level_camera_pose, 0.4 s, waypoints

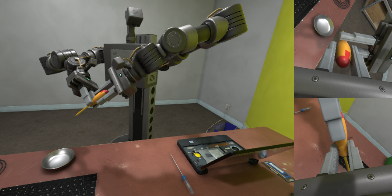R -179 169 428, 54 46 -71, -43 -57 -70, 18. L -151 148 428, -78 63 -3, -46 -53 71, 27. Camera 389, 2 32 95, 100 -5 0
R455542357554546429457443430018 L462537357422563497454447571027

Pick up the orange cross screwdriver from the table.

R455542358554546429457443430036 L462537357422563497454447571000
